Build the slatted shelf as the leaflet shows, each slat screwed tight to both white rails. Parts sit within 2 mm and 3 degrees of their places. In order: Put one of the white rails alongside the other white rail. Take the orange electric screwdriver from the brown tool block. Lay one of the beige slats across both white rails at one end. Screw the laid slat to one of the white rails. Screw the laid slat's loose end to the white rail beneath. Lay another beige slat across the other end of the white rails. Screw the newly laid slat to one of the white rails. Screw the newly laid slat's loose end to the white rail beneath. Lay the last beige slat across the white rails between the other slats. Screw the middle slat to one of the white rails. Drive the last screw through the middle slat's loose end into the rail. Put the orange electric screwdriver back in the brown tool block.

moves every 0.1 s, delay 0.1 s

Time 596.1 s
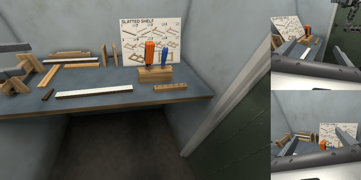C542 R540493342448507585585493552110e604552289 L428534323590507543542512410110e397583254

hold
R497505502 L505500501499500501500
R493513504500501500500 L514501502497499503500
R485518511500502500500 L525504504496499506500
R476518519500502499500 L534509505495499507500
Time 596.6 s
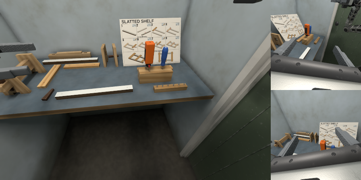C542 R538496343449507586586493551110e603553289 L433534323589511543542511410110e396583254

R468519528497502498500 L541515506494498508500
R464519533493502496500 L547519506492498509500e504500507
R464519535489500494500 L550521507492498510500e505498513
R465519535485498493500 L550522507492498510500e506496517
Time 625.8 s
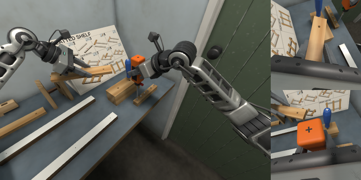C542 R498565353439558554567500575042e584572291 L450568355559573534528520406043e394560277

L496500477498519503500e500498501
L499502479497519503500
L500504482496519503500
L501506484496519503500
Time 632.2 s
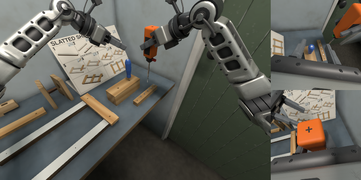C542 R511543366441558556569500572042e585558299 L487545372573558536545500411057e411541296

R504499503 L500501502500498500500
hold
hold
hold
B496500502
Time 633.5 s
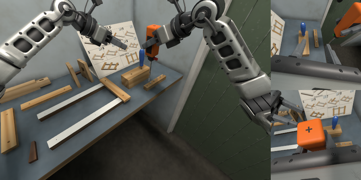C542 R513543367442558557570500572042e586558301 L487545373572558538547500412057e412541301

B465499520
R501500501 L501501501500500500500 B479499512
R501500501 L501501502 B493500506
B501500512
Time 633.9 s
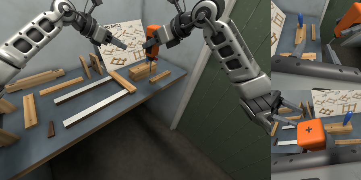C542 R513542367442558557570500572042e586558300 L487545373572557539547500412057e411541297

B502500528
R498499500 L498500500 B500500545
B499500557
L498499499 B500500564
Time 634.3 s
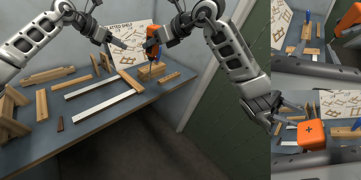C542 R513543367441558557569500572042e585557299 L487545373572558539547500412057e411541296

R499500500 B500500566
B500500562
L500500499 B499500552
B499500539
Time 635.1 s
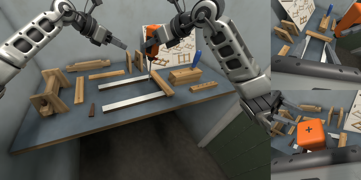C542 R513543367442558557570500572042e585557299 L487545373572557538547500412057e411541296

hold
L499500500
hold
hold
R503497508500502500500 L499506503500497500460
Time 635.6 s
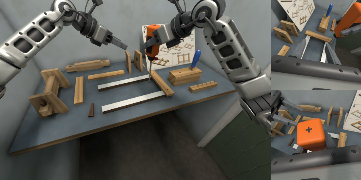C542 R513542367442558557570500572042e586557299 L487545373572558538547500412057e411541296

R506495519500504500500 L498513507500494500460
R509497529500506500500 L497524511500492500460
R511501537500507500500 L496534514500491500482
R514504545500509500500 L495544516500489500500
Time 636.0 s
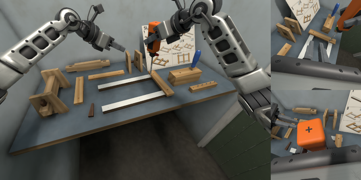C542 R516542377445558560574500567042e584555301 L486553377568558545555500417000e410543296

R516506550501510500500 L495548517500487500500
R517508551501511500500 L495550517500487500500
R516511549501510500500 L495550516500488500500
R514515544500509500500 L494551515501489500500
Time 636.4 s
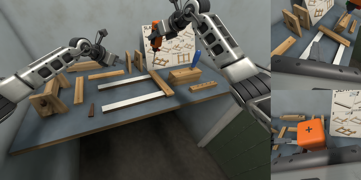C542 R523545398455558568583500556042e578550305 L484574384559558557569500428000e412552294

R512518537500507500500 L495550513501490500500
R508521524501505500500 L496546510500492500500
R505522512501503500500 L497541507500494500500
R502519504 L498534504
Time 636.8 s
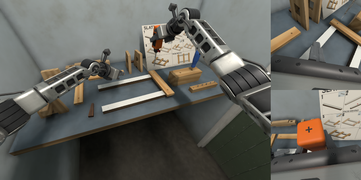C542 R527553411460558571588500548042e570546308 L483592389552557564578500437000e416560293

R501513501 L498528501500498500500
R500506500 L498521500
L499514500
L500507500
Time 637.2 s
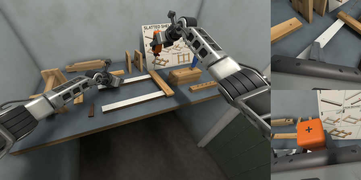C542 R527559412461558572588500547042e570549307 L482605390549557565580500440000e419565291

hold
hold
R500502500
R500504500
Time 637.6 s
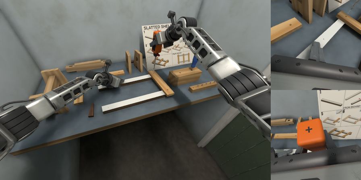C542 R527559412461558572588500547042e570549307 L482606390550556566580500440000e420566292

R500506500
R500507500
R500508500
R500508501
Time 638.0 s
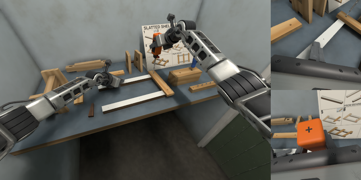C542 R527562412461558572588500547042e570550307 L482606391550556566580500440000e420566292

R500506501
R500505500
R500504500
L499506499
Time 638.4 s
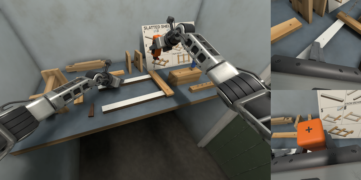C542 R527564412461557572588500548042e570552307 L482606391550556566580500440000e420566292

R501505500
hold
hold
hold
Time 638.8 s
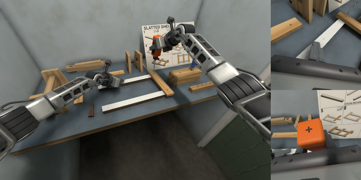C542 R527564412461557572588500548042e570552307 L482606391550556566580500440000e420566292

hold
R500501501
R500498501
hold
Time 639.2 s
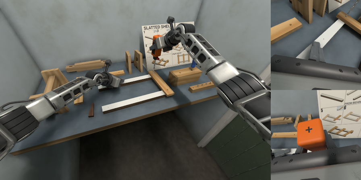C542 R527564412461558572588500547042e570552307 L482606391550556566580500440000e420566292

hold
hold
hold
hold
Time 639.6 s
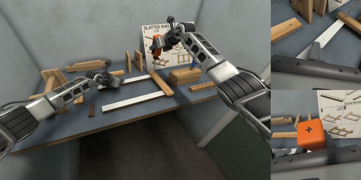C542 R527564412461558572588500547042e570551307 L482606390550556566580500440000e420566291

R500498500
hold
R500499502
R499500504
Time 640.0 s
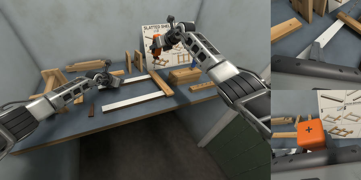C542 R527563412461558572588500547042e570551307 L482606391550556566580500440000e420566292

hold
hold
R500500499
R501500498
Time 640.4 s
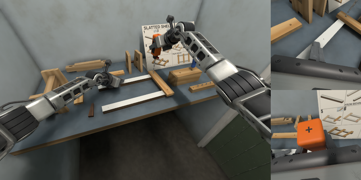C542 R527563413461558572588500547042e569550307 L482606390550556566580500440000e420566291

hold
hold
hold
R500500500
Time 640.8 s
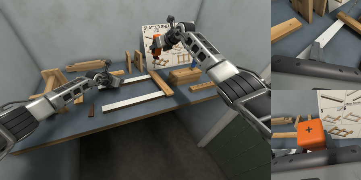C542 R527563413461558572588500547042e570551307 L482606390550556566580500440000e420566291

R500502500
R500503500
R500504500
R500503500
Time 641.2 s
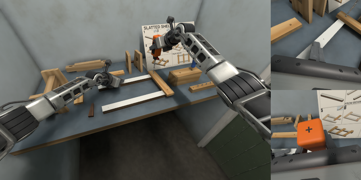C542 R527564412461558572588500547042e570551307 L482606390550556566580500440000e420566291

R500502500
R500502500
hold
hold
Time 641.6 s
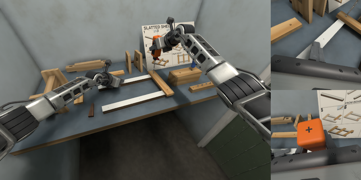C542 R527565412461557572588500547042e570552307 L482606391550556566580500440000e420566292

R501503500
R501504500
R501505501
R500505501
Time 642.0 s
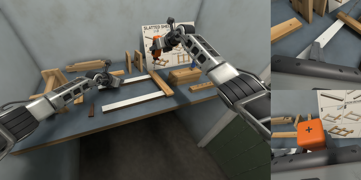C542 R527565412461557572588500547042e570552306 L482606391550556566580500440000e420566292

R500506501
hold
R500508501
hold
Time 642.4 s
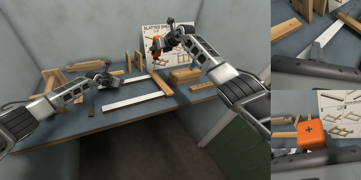C542 R527565412461557572588500548042e570552307 L482606391550556566580500440000e420566292

R501510500 L500507500
hold
R501511501
R500512501 L499507500
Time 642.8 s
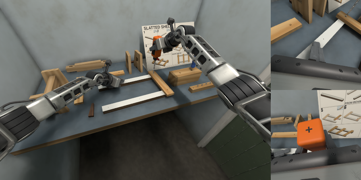C542 R528565412461556573588500548042e571553306 L482606391550556566580500440000e420566292

R500512501498501499500
hold
R501512501
hold
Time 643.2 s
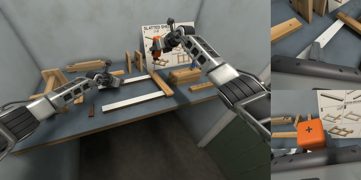C542 R528565412461556573588500547042e571553306 L482606391550556566580500440000e420566292

hold
hold
hold
hold
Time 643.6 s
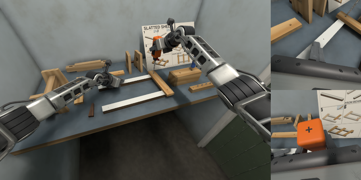C542 R528565412461556573588500547042e571553306 L482606391550556566580500440000e420566292

R501513501
R501514501
R501515501
R501516501
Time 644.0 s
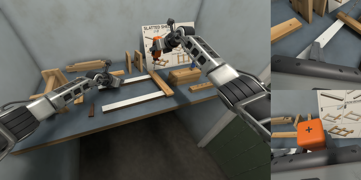C542 R528565412461556573588500548042e571553306 L482606391550556566580500440000e420566292

R501517501
hold
R501517501
hold
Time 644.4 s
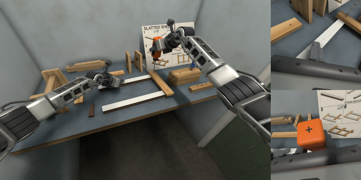C542 R528566412461556573588500548042e571554306 L482606391550556566580500440000e420566292

R501517501
hold
R501517501
hold
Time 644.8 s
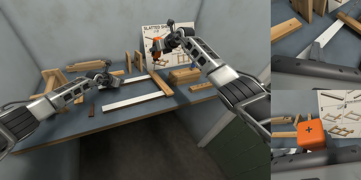C542 R528566412461556573588499548042e571554306 L482606391550556566580500440000e420566292

R501517501
R501518502
hold
hold
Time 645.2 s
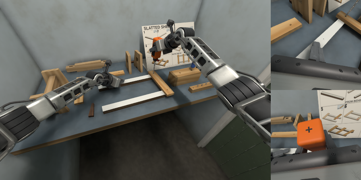C542 R528566412461556573588499548042e571554306 L482606391550556566580500440000e420566292

R501518501
hold
hold
R501518502
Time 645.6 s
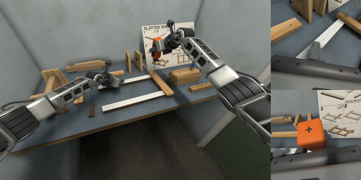C542 R528567412461556573588499548042e571554306 L482606391550556566580500440000e420566292

hold
R501518502
R501518501
R501518501
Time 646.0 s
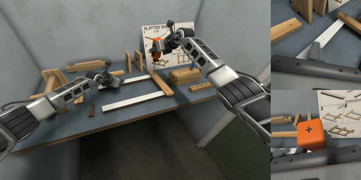C542 R528567412461556573588499548042e571554306 L482606391550556566580500440000e420566292

hold
R501519502
hold
hold
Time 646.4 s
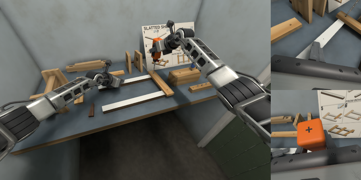C542 R528567412461556573588499548042e571554306 L482606391550556566580500440000e420566292

R501519501
hold
R501519502
hold
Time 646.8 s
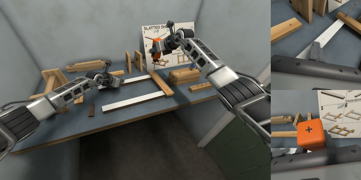C542 R527567412460556573588499548042e571555306 L482606391550556566580500440000e420566292

hold
hold
hold
hold
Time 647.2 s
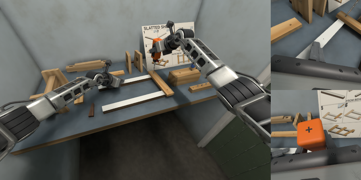C542 R527568412460556573588499548042e571554306 L482606391550556566580500440000e420566292

hold
hold
hold
hold
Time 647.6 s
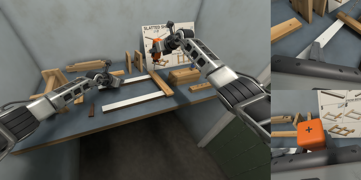C542 R527568412460556573588499548042e571554306 L482606391550556566580500440000e420566292

hold
hold
hold
hold
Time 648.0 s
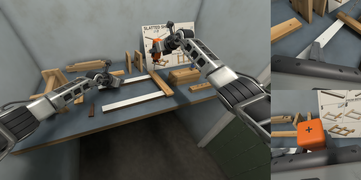C542 R527568412460556573588499548042e571554306 L482606391550556566580500440000e420566292

hold
hold
hold
hold
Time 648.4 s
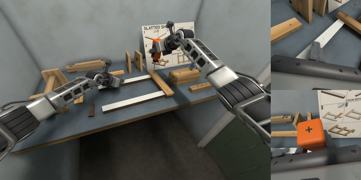C542 R527568412460556573588499548042e571554306 L482606391550556566580500440000e420566292

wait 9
R501512502
R501508502e495503500 L499506500
R500505502
R500500502
R500492502
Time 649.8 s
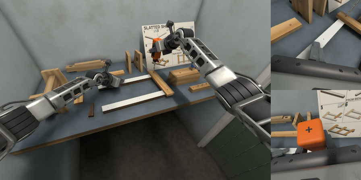C542 R527568412461557572588500548042e570555306 L482605391550556566580500440000e420566292

R501482500 L499504499
R507471496 L498497499
R516470492 L500488499499501501500
R529474486 L504477496500504501500
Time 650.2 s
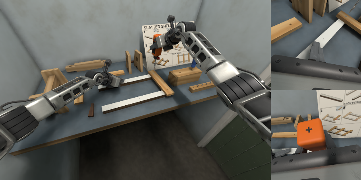C542 R529561411462558572588500547042e571551306 L482605390549557566580500440000e420566291

R539480480 L506473489500508500500
R544487477 L509479480500513500500
R545492477 L512486473500517500500
R546496477 L512493470500518500500
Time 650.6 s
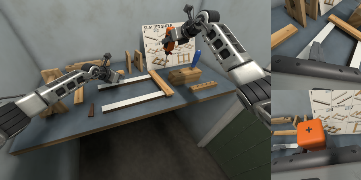C542 R544552404462558572588500547042e584552302 L484596385556557560573500431000e415562291

R546497477 L512496470500518500500
R546500476 L512498470500518500500
R546502476 L511499471500518500500
R546505477e526506474 L510501471499518500500
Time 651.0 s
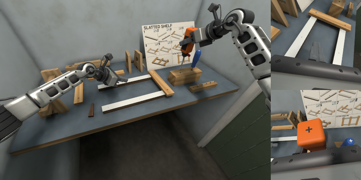C542 R564551393462558572588500547042e599554292 L490593372570557543552501414000e411563289

R543508478 L510502471499519499500
R538513481 L510504470500518499500
R531516485 L510507470500517500500
R520519490 L509512472500516500500
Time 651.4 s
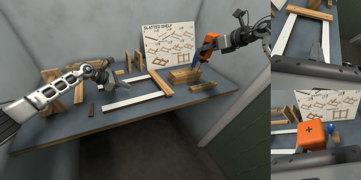C542 R580554385462558572588500547042e609556280 L493594362578557524530500405000e410565287

R511521494 L508515476500514500500
R504518498 L504520484500509500500
R501514499 L501523493500505500500
L499520498
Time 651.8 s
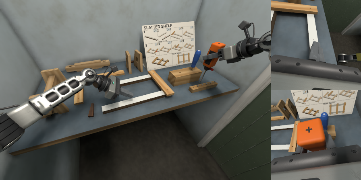C542 R588564381462558572588500547042e612559275 L497600350582557506507500400000e412568286

R500502500 L499515500
L499507500
hold
L499506499
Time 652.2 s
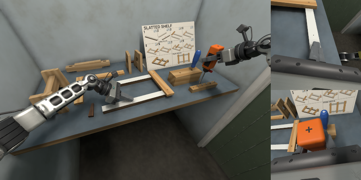C542 R588565381462558572588500547042e612560274 L497606350583556505505501400000e414571286

hold
hold
R499501500
R499502500
R500504500
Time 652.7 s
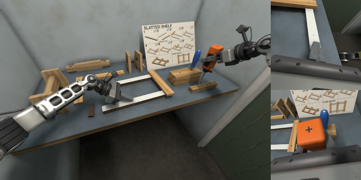C542 R588566381462558572588500547042e612560274 L497606350583556505505501400000e414571285

R500505501
R500505500
R500505500
R501504500
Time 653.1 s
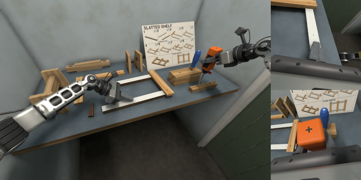C542 R588568381462558572588500547042e612561274 L497606350583556505505501400000e414571286

R501505500
hold
hold
hold
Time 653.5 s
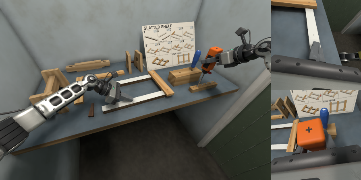C542 R588568381462557572588500547042e612561274 L497606350583556505505501400000e414571286

hold
R499501501
R499497501
R500488501
